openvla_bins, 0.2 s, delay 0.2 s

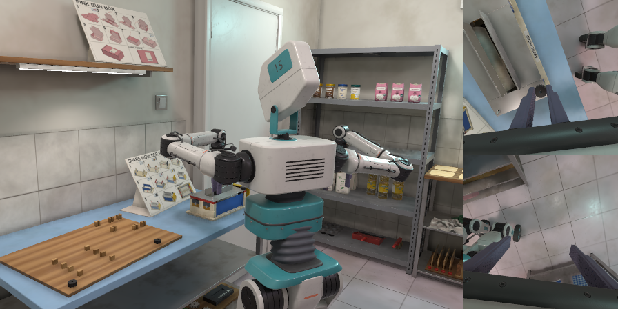R 494 149 1756, -3 98 19, 88 -7 47, 128. L -70 168 1748, -3 98 19, 63 16 -76, 24. Base. Camera 635, 3 -98 -19

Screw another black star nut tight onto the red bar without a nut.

128 128 128 128 128 128 255 122 134 123 128 128 128 1 128 128 128
